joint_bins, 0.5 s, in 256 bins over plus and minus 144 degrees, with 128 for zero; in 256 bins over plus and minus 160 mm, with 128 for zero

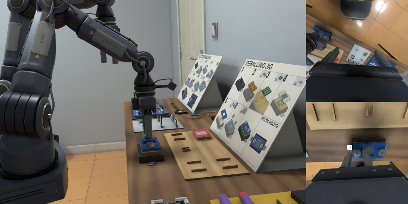R joints -60 52 -76 110 37 56 170, 422 -179 67, 0 0 -100, -33 -95 0, 33. L joints -40 20 -4 81 -15 91 38, 396 48 294, 0 0 -100, 0 100 0, 110. Torso joints 439. Camera -2 -1025 349, 46 87 -19, 88 -48 -6

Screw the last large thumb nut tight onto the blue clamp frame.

119 134 111 126 132 143 124 163 128 128 128 128 128 128 128 255 128
